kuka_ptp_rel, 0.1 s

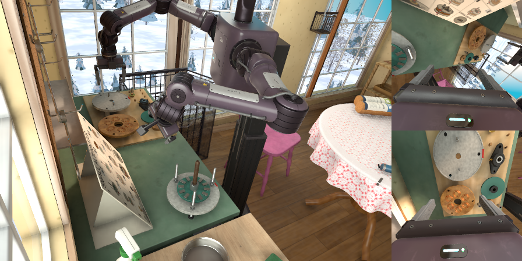R joints 108 23 -120 71 -74 23 31, 590 -178 233, 0 0 -100, -96 -28 0, 109. L joints 10 87 -5 111 -74 36 146, 406 290 284, 5 -67 -74, 44 -65 62, 110. Torso joints 858. Base. Camera 500 1080 836, -23 -79 -57, -97 20 11

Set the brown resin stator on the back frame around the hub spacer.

R: PTP_REL {A1 -0.09, A2 -0.03, A3 -0.02, A4 -0.05, A5 0.07, A6 -0.04, A7 0.01}
L: PTP_REL {A1 3.22, A2 -4.68, A3 -4.15, A4 -1.11, A5 0.30, A6 -0.79, A7 -2.04}
